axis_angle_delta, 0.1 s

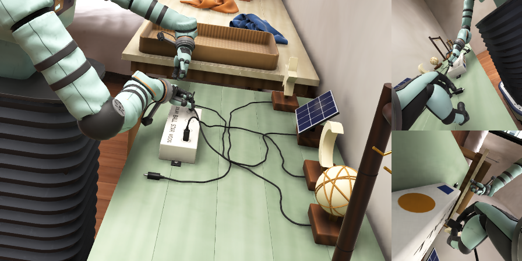R 422 166 69, 91 18 -37, -19 98 3, 3, tips 14 28 89, 15 48 91, 5 38 53. L 348 384 51, -15 -33 -93, -36 90 -26, 17, tips 13 -19 91, 14 -60 91, 5 -37 62. Camera 440 -1141 605, -1 90 -43, 99 6 12

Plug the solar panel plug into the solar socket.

right position: 0.1 0.0 -0.7; rotation: -0.94 -0.11 -0.31 0.2; gripper: 0.0; thumb: 0.4 2.1 -1.2; index: 0.5 -2.1 -1.6; middle: 0.0 0.0 0.0
left position: 0.0 0.0 0.0; gripper: 1.7; middle: 0.0 0.0 0.0
